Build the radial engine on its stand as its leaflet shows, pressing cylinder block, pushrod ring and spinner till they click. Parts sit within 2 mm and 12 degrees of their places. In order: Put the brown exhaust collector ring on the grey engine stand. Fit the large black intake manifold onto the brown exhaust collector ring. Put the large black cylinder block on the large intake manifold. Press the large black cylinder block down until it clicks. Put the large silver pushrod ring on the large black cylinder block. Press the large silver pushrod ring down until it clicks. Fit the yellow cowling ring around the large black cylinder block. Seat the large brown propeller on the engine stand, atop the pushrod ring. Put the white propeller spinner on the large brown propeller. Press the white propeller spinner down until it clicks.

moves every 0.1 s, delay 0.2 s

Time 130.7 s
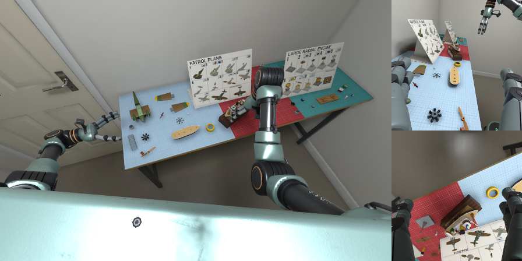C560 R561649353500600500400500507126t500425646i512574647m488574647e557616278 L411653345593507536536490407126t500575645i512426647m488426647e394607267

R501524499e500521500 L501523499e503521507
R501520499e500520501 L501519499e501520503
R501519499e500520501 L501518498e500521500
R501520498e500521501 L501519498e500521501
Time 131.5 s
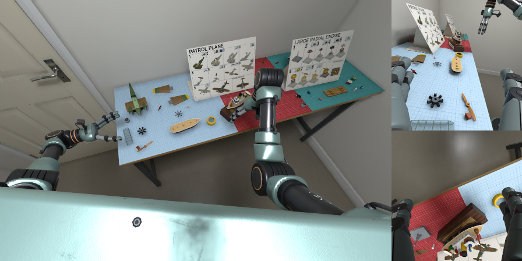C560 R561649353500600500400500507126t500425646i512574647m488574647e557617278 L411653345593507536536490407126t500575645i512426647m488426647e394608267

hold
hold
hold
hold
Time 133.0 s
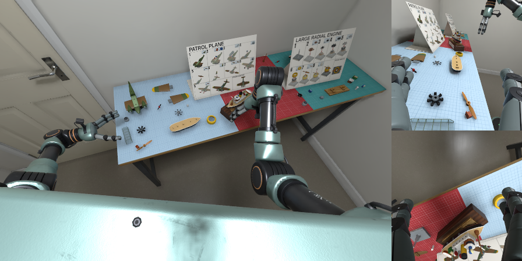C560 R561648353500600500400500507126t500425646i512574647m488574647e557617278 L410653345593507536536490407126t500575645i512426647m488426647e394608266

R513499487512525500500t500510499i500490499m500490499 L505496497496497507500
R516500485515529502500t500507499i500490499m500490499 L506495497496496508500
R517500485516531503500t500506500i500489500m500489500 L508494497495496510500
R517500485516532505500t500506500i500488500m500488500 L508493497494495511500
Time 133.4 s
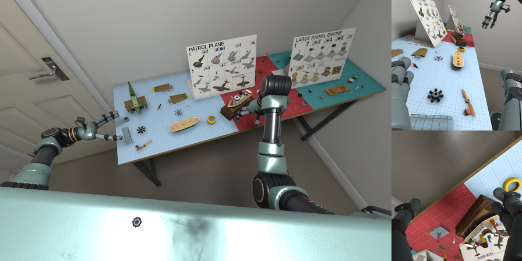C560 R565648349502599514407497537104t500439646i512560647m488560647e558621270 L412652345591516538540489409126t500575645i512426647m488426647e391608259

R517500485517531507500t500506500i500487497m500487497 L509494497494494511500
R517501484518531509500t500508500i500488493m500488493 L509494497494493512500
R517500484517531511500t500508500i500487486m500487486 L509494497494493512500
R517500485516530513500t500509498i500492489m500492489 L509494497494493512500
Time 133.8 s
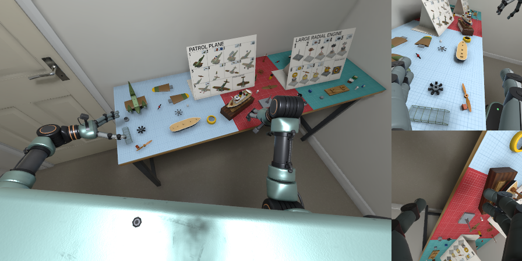C560 R572648344506593537434476571081t500446645i512544645m488544645e564628253 L415651345584534543549488414126t500575645i512426647m488426647e384604248

R517500485515530514500t500509494 L510494498495493512500
R517500486512529514500t500509491i500498496m500498496 L510494498495493511500
R518500485509530516500t500509489 L509494497495492511500
R518500486506529516500t500505493 L509495497496491511500
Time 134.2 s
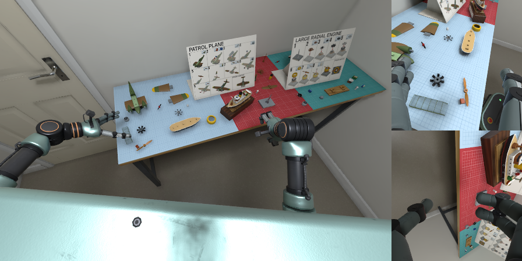C560 R579648339509584553477450583059t500458642i512533633m488533633e574629236 L418649344571552547560491420126t500575645i512426647m488426647e376594242

R518500486505530516500t500503495 L511494497496491511500
R518500486504530516500t500502496 L513493497495490509500
R517499485504531517500t500503500i500498499m500498499 L514493496494489508500
R517500485505530517500t500506501i500494498m500494498 L515493496495488507500
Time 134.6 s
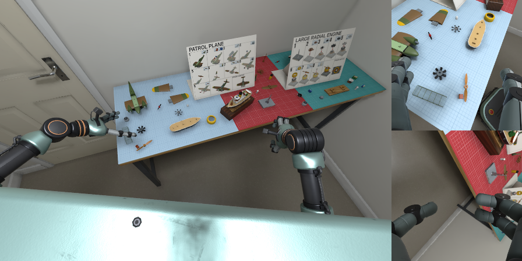C560 R588648332515582556532443576050t500465631i512532631m488532631e588625225 L423647343554567552572496431126t500575645i512426647m488426647e370584240

R518500485506530516500t500501499i500500501m500500501 L515492496495487506500
R518499485506530516500i500502501m500502501 L516491496495486505500
R518499486506530516500 L517491497496485505500
R518500486506531516500 L517491497497485505500
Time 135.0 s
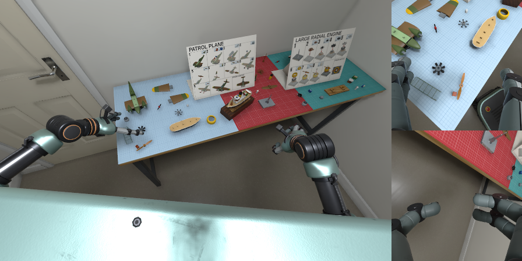C560 R594648327519582554568449552044t500469631i512529630m488529630e597621220 L428645342539574554582498443126t500575645i512426647m488426647e371586240

R518499486506531516500 L517491497497484505500
R517499485507531516500 L517491497498484504500
R517500485507531515500 L517492496499485504500
R517500485508531515500 L516493496499486504500
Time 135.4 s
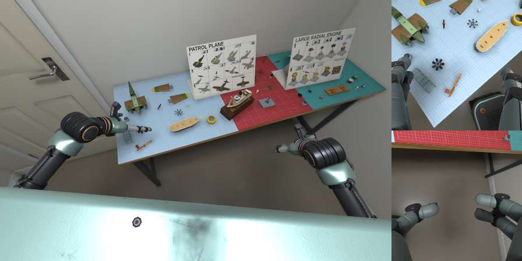C560 R601648322523582552593466512047t500467630i512532631m488532631e610611216 L435641342522579558593501463126t500575645i512426647m488426647e384605238

R517499486508530515500 L515493496500487504500
R516499486508529514500 L513494497500488503500
R515499487508527512500 L510495497500490503500
R511499491506520509500 L506496497500493502500
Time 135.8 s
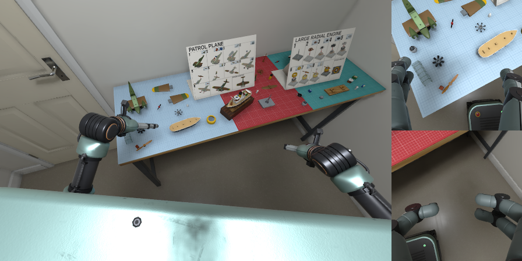C560 R609648316528582550594488467047t500467630i512532631m488532631e623597214 L441638341506580560598506482126t500575645i512426647m488426647e414625237

R506498494504513506500 L503498497500496501500
R502498496502507503500 L501499498
L499499499
hold
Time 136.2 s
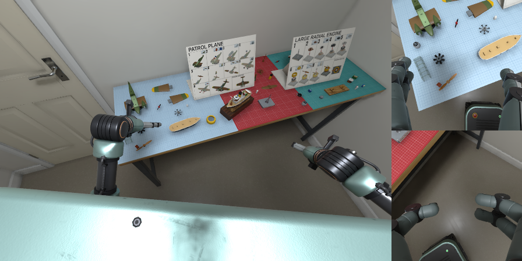C560 R613649313531582548582502443047t500467630i512532631m488532631e632583217 L443637340498580560599509491126t500575645i512426647m488426647e434630236

hold
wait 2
R499498499 L499499499
R498498498 L499499499501500500500
hold
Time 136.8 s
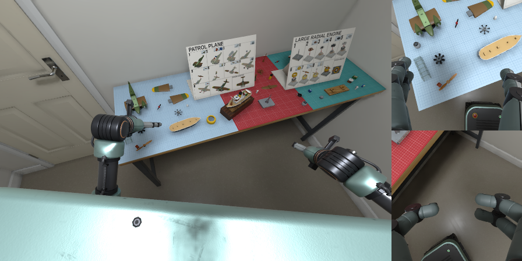C560 R613648312531582548582502443047t500467630i512532631m488532631e633582217 L444637340498580560599509491126t500575645i512426647m488426647e436630236

hold
hold
B501499501
B506495505
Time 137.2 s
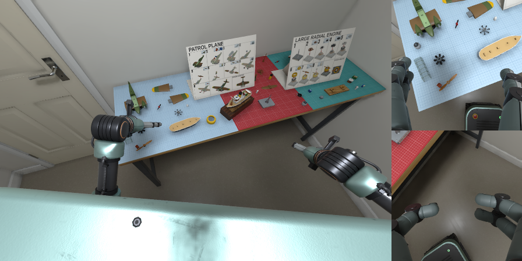C560 R613648312531582548582502443047t500467630i512532631m488532631e633582217 L444637340498579561599509491126t500575645i512426647m488426647e436630236

L499499499 B513489511
R501500501 B520482517
B526477523
B531473527
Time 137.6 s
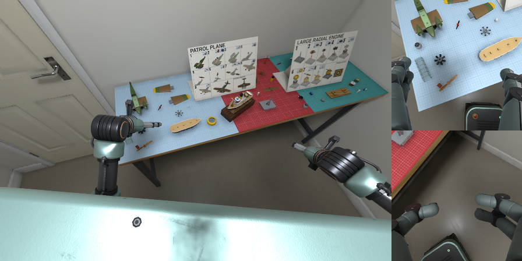C559 R613648313532582548582502443047t500467630i512532631m488532631e633582217 L444637340499579561599508491126t500575645i512426647m488426647e436630237

B537468532
B542464536
B546461540
B550458543
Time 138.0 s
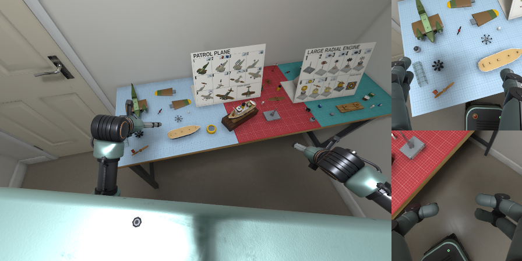C560 R613648312531582548582502443047t500467630i512532631m488532631e631582214 L444637340498579561599509491126t500575645i512426647m488426647e434630235

B552457544
B554455546
B554455547
B556453548
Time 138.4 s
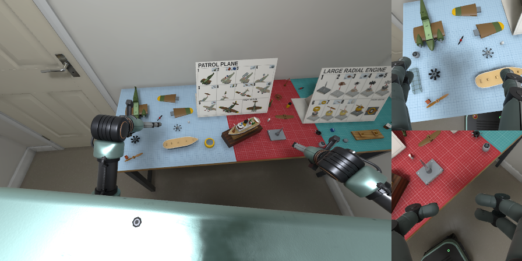C560 R613648312531582548582502443047t500467630i512532631m488532631e632582217 L443637340498579561599509491126t500575645i512426647m488426647e435630236

B554455546
B552456545
B550458544
B547461540
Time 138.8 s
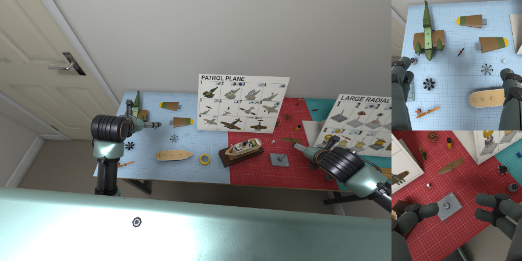C560 R613648312531582548582502443047t500467630i512532631m488532631e630582212 L443637340498579561599509491126t500575645i512426647m488426647e433630234

B541466535
B537469532
B531473527
B525478522
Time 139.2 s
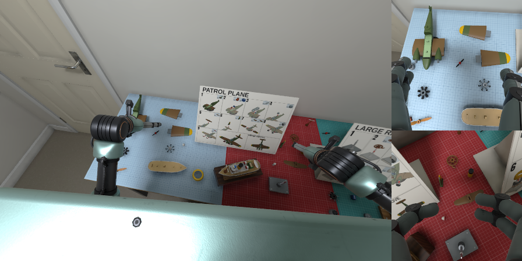C560 R612648312531582548582502443047t500467630i512532631m488532631e630582213 L443637339498579561599509491126t500575645i512426647m488426647e432630234

B518483517
B511489511
B506495505
hold
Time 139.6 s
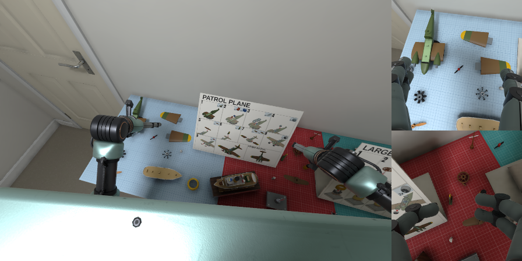C560 R612648312531582548582502443047t500467630i512532631m488532631e631581215 L443637339498579561599509491126t500575645i512426647m488426647e433630234

hold
hold
hold
hold
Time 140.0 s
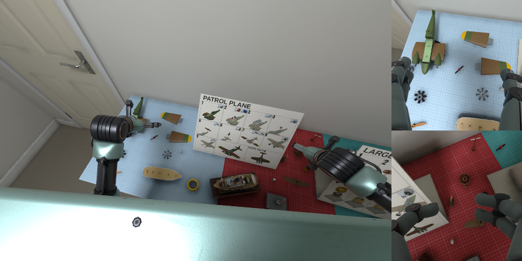C560 R613648312531582548582502443047t500467630i512532631m488532631e634581217 L444637340498579561599509491126t500575645i512426647m488426647e435630236

R502501500497498500500
R503503500494495501500
R506505502489491501500
R510508503485487502500
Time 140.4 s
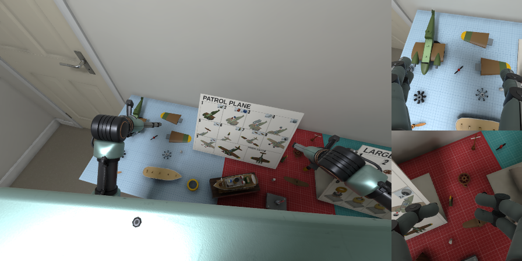C560 R613649312530583546583501444047t500467630i512532631m488532631e633581218 L444637340498579561599509491126t500575645i512426647m488426647e435630236

R513510504482483504500
R516511504481481505500
R515512504481480506500
R515513505482479506500
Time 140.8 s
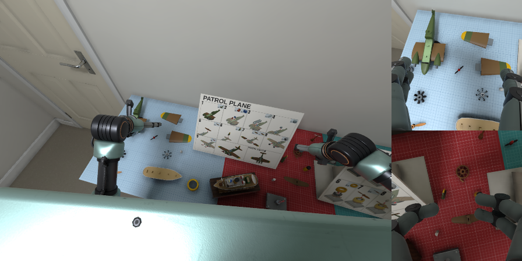C560 R619654314517594528594493467047t500467630i512532631m488532631e634582223 L444637340498579561599509491126t500575645i512426647m488426647e436630236

R516514507486482505500
R518516510490486503500
R520520514
R519525518498500499500
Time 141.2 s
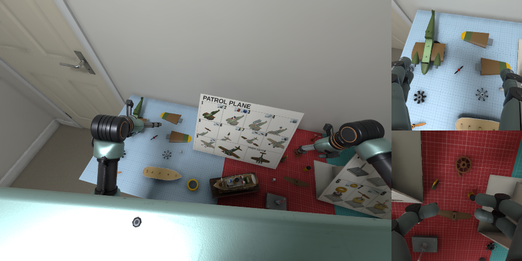C560 R625660316505599511600496491047t500467630i512532631m488532631e627595229 L444637340498579561599509491126t500575645i512426647m488426647e435630236

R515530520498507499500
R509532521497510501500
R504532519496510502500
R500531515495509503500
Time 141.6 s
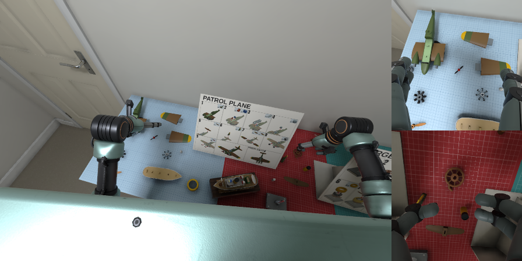C560 R632672324503600506599497489047t500467630i512532631m488532631e616607241 L444637340498579561599509491126t500575645i512426647m488426647e435630236

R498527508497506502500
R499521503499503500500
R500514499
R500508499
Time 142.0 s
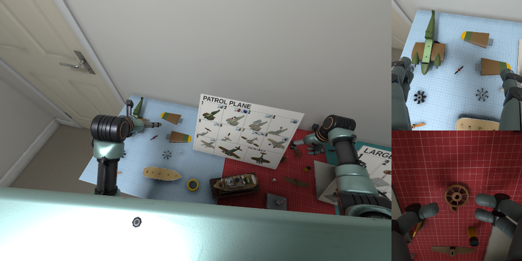C560 R633685329499600500598501478047t500467630i512532631m488532631e607612255 L444637339498579561599509491126t500575645i512426647m488426647e436630235

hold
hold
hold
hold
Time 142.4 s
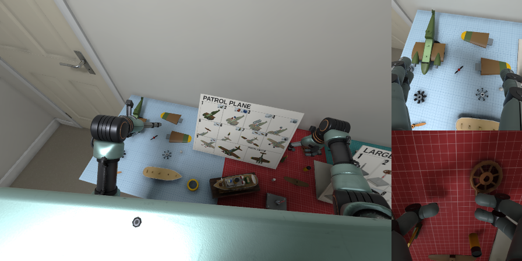C560 R633688330500600500598500478047t500467630i512532631m488532631e605613257 L444637340498579561599509491126t500575645i512426647m488426647e435630235

R499492499
R500483499
R500473498502498498500
R500468497505495496500
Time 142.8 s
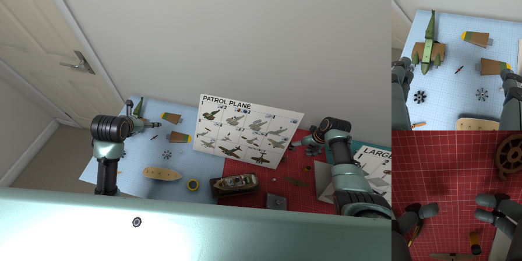C560 R633686330500600500598500478047t500467630i512532631m488532631e605613257 L444637340498579561599509491126t500575645i512426647m488426647e435630235

R499470496510491492500
R499474495514487487500
R499479493516483483500
R499482492516481480500
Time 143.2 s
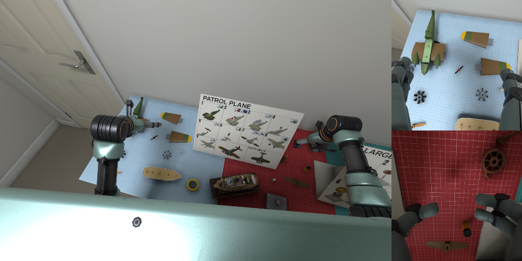C560 R633673329512598514599490490047t500467630i512532631m488532631e613611242 L444637340498579561599509491126t500575645i512426647m488426647e435630235

R499484490514480479500
R497487486510479480500
R489492479504478482500
R479495472498478485500
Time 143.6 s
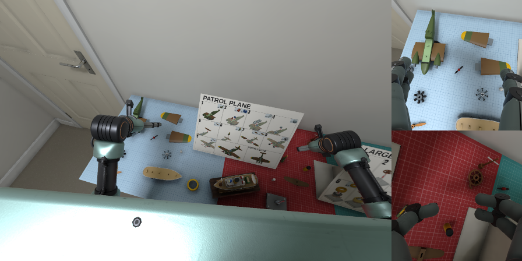C560 R634667327529588537593465510047t500467630i512532631m488532631e618607228 L444637340498579561599509491126t500575645i512426647m488426647e435630236

R466495470496480489500
R454494468496481492500
R449494470496483494500
R450494472497484495500
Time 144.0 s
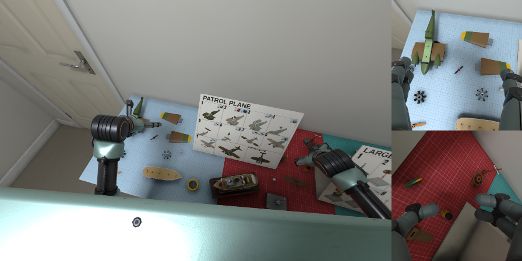C560 R620664314533582546575447541047t500467630i512532631m488532631e620599211 L444637340498579561599509491126t500575645i512426647m488426647e435630236

R462495479498488496500
R474496486499492497500
R488498493499496499500
hold
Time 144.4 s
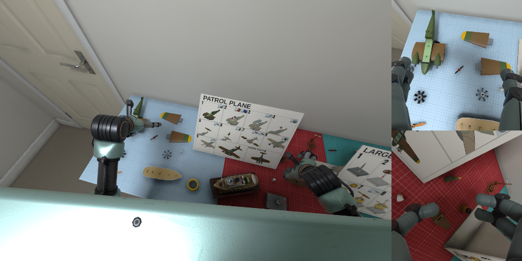C560 R604662305529582550562444555047t500467630i512532631m488532631e611604201 L444637340498579561599509491126t500575645i512426647m488426647e436630236

R500500500
R500500500500500500500
hold
R499498499
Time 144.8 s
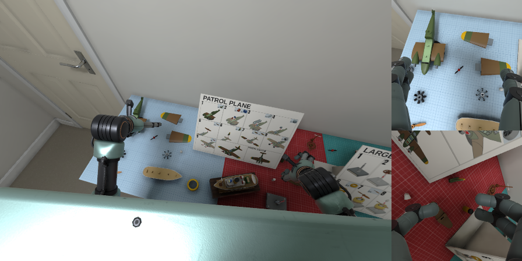C560 R603662304529582549561445556047t500467630i512532631m488532631e610604200 L444637340498579561599509491126t500575645i512426647m488426647e435630236

R499495499e499497500 L499495499e500496500
R499488499e498490500 L499488499e500488500
R500480500e500482500 L499480499e500481500
R500474499e504476501 L499475499e500479502
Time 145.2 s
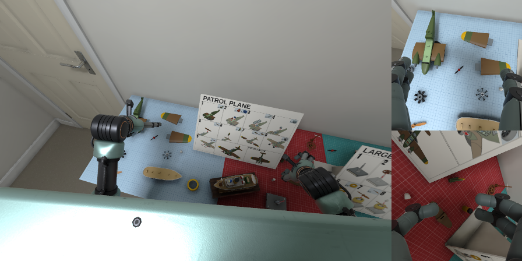C560 R603662304529582549561445556047t500467630i512532631m488532631e610604200 L444637340498579561599509491126t500575645i512426647m488426647e436630236

R499473499e505475501 L500474499e500479503
R499475499e503476501 L500475499e500479502
R500477499e501479500 L499477499e500479501
R500479499e499480500 L499479499e500479500
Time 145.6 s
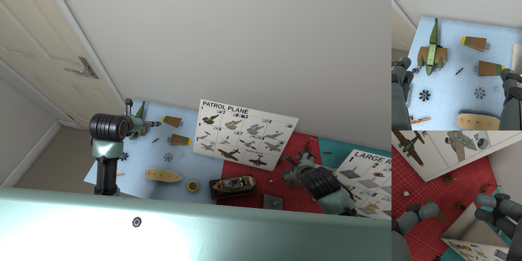C560 R603660304529582549561445556047t500467630i512532631m488532631e612603201 L444635340498579561599509491126t500575645i512426647m488426647e435630237

R500479499e498480500 L499480499e500479500
R499479500e498480499 L499480499e500479499
R499482500e494483498 L499483499e500479497
R499490499e492490498 L500490499e501484496
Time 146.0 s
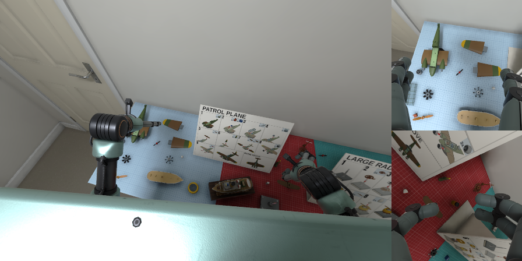C560 R603661304529582549561445556047t500467630i512532631m488532631e612604201 L444635340498579561599509491126t500575645i512426647m488426647e435631237

hold
hold
hold
hold
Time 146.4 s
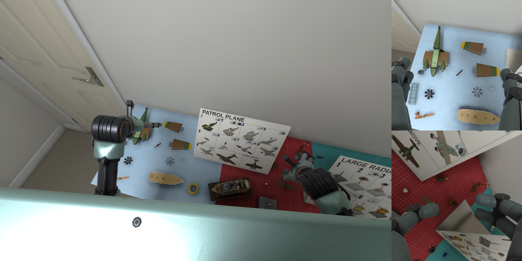C560 R603663304529582550561445556047t500467630i512532631m488532631e609604200 L444637340498579561599509491126t500575645i512426647m488426647e436630236

hold
B498499502
B495495507
B491490515
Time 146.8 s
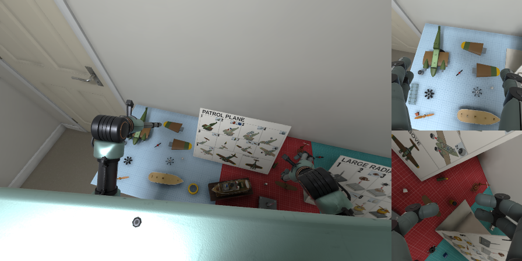C560 R603662304529582549561445556047t500467630i512532631m488532631e609604200 L444637340498579561599509491126t500575645i512426647m488426647e436630236

B486484523
B480479531
L502498497 B476474537
B472469544
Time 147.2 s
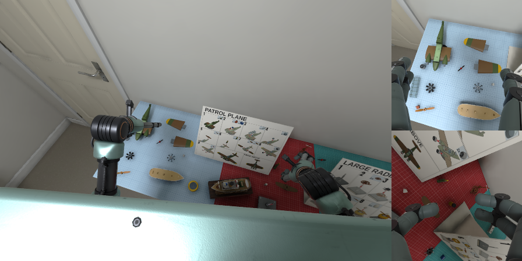C560 R603662303529582549561445556047t500467630i512532631m488532631e609604199 L444637339499580561599508491126t500575645i512426647m488426647e436630236

B469465550
B465461557
B463458561
B461454565
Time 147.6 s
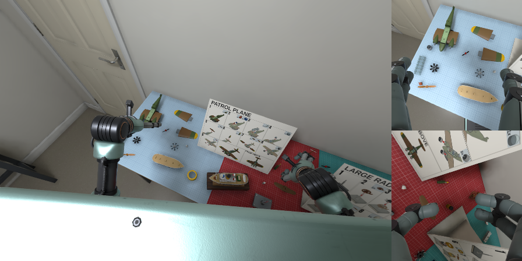C560 R603662304529582550561444556047t500467630i512532631m488532631e608604199 L444637340499579561599508491126t500575645i512426647m488426647e435630239

B458450569
B457449572
B455447576
B453444579
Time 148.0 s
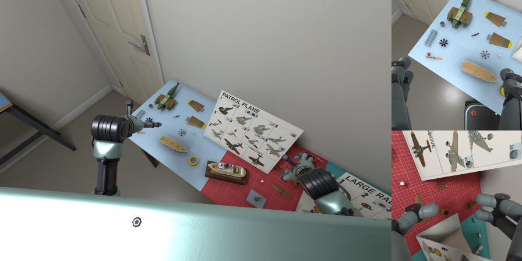C560 R603662304529582549561444556047t500467630i512532631m488532631e607604200 L444637340499579561599508491126t500575645i512426647m488426647e434630240

B453444578
B453444578
B453443579
R501500501 B454444579
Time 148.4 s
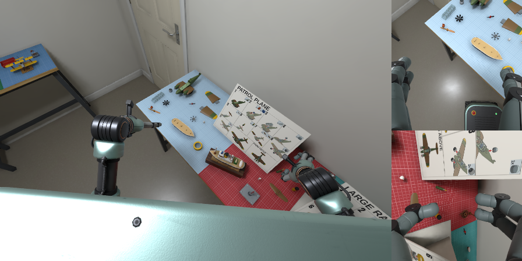C559 R603662304529582550561444556047t500467630i512532631m488532631e607604200 L444637340499579561599508491126t500575645i512426647m488426647e434630241

B455446577
B456448573
B458451569
B460453567
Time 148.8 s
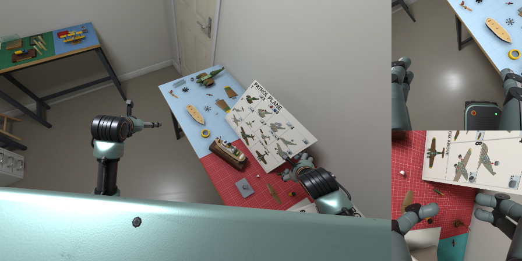C559 R603662305529582550561444556047t500467630i512532631m488532631e607604201 L444637340499579561599509491126t500575645i512426647m488426647e433630241

B463457562
B465460558
B469465550
B473470543
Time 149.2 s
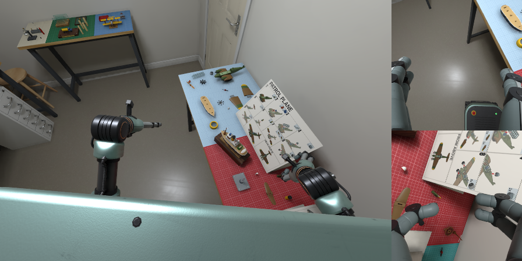C559 R603662304529582550561444556047t500467630i512532631m488532631e609604201 L444637340498579561599509491126t500575645i512426647m488426647e435630236

B477474537
B481479532
B485483525
B489489516
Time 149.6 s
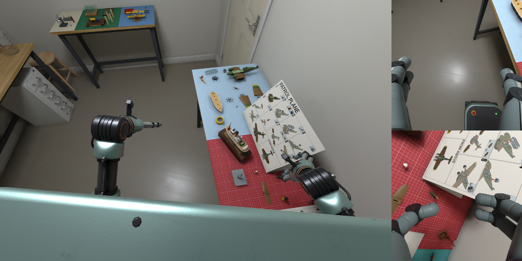C559 R603662305529582550561444556047t500467630i512532631m488532631e608604201 L443637340498579561599509491126t500575645i512426647m488426647e434630238

B494494509
hold
hold
hold
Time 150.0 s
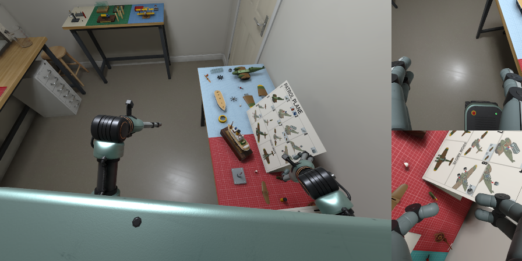C559 R603662305529582550561445556047t500467630i512532631m488532631e609604201 L443637340498579561599509491126t500575645i512426647m488426647e435630237

hold
hold
hold
hold
